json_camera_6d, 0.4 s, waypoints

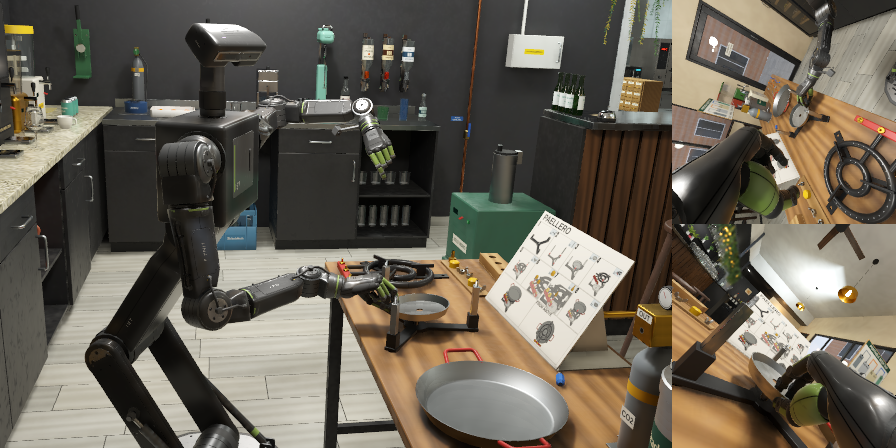R 139 211 1702, 68 72 16, 73 -66 -14, 0, tips 17 41 124, 24 55 125, 2 55 125, -10 43 56, -22 42 51. L 143 -151 2023, 37 91 17, 3 -19 98, 17, tips 16 -24 124, 15 -70 125, 7 -44 74, -10 -40 66, -21 -39 59. Base. Camera 734, 5 -96 -28
{"right": {"position": [0.139, 0.211, 1.702], "rotation": [-0.006, -0.210, 0.978, 0.734, -0.665, -0.138], "gripper": 0.000, "thumb": [0.017, 0.041, 0.124], "index": [0.024, 0.055, 0.125], "middle": [0.002, 0.055, 0.125], "ring": [-0.010, 0.043, 0.056], "little": [-0.022, 0.042, 0.051]}, "left": {"position": [0.143, -0.151, 2.023], "rotation": [-0.928, 0.361, 0.094, 0.026, -0.190, 0.981], "gripper": 0.017, "thumb": [0.016, -0.024, 0.124], "index": [0.015, -0.070, 0.125], "middle": [0.007, -0.044, 0.074], "ring": [-0.010, -0.040, 0.066], "little": [-0.021, -0.039, 0.059]}, "base": [0.000, 0.000, 0.000]}

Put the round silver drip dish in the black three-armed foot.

{"right": {"position": [0.135, 0.217, 1.703], "rotation": [-0.010, -0.242, 0.970, 0.784, -0.605, -0.143], "gripper": 0.000, "thumb": [0.015, 0.073, 0.107], "index": [0.019, 0.034, 0.115], "middle": [0.005, 0.039, 0.116], "ring": [-0.010, 0.043, 0.056], "little": [-0.021, 0.042, 0.051]}, "left": {"position": [0.143, -0.151, 2.023], "rotation": [-0.928, 0.361, 0.095, 0.026, -0.190, 0.981], "gripper": 0.017, "thumb": [0.015, -0.024, 0.124], "index": [0.015, -0.070, 0.125], "middle": [0.007, -0.043, 0.073], "ring": [-0.010, -0.040, 0.067], "little": [-0.021, -0.039, 0.060]}, "base": [0.000, 0.000, 0.000]}
